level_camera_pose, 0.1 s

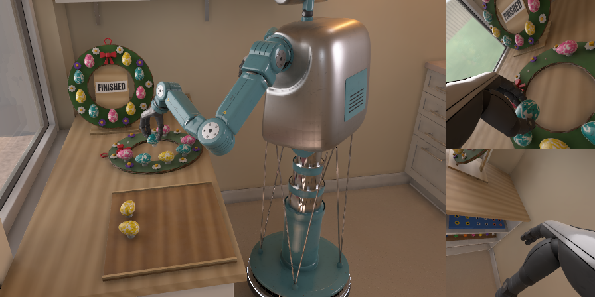R 125 517 1809, 0 100 0, -77 0 64, 96, tips 15 -12 123, 21 106 124, 4 106 125. L -269 610 1343, 0 100 -1, 85 -1 -53, 32, tips 15 -22 124, 24 -69 126, 7 -69 125. Base. Camera 719, 0 44 90, 100 1 0
R531629702500600500423500564096t500500500i500500500m500500500 L433653586500600499585499447032t500500500i500500500m500500500 B500500500

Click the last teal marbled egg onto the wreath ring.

L426653603500600500567500426017t503472491i498516496m499515495
